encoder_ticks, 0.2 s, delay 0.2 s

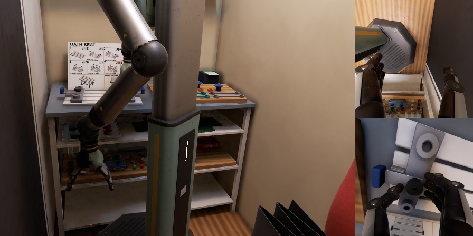R joints 41 60 -73 102 -68 -27 59, 395 -338 861, -1 -1 -100, 44 90 -1, 45, tips 0 -32 145, 23 31 146, 0 31 147, -23 30 146. L joints -49 2 0 97 0 -48 -131, 75 251 671, 0 2 -100, 66 75 2, 126, tips 0 76 145, 23 -74 147, 0 -74 147, -23 -74 147. Torso joints 902. Base. Camera -645 889 1301, 47 -81 -35, -85 -52 6
2517,2732,1220,3208,1274,1737,2716,45,0,-32,145,23,31,146,0,31,147,-23,30,146,1490,2066,2050,3154,2051,1499,561,126,0,76,145,23,-74,147,0,-74,147,-23,-74,147,902,0,0,2048

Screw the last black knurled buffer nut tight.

2576,2733,1143,3208,1295,1754,2134,45,0,-33,145,23,31,146,0,31,146,-23,30,146,1490,2066,2050,3155,2051,1498,561,126,0,76,145,23,-74,147,0,-74,147,-23,-74,147,902,0,0,2048
